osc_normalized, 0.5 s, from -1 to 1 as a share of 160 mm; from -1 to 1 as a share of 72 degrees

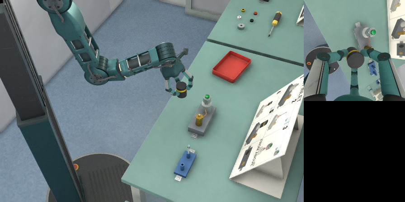R 462 -74 161, 30 -18 -94, -4 -98 17, 38, tips 0 -27 152, 23 13 152, -24 14 152. Base. Camera 85 -1066 1272, 16 65 -75, 95 -30 -5

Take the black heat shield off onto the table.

[-0.139, 0.062, -0.497, 0.000, -0.002, 0.007, 0.69, 0.000, 0.000, 0.000, 0.000, 0.000, 0.000, 0.000, 0.000, 0.000, 0.000, 0.000, 0.000]
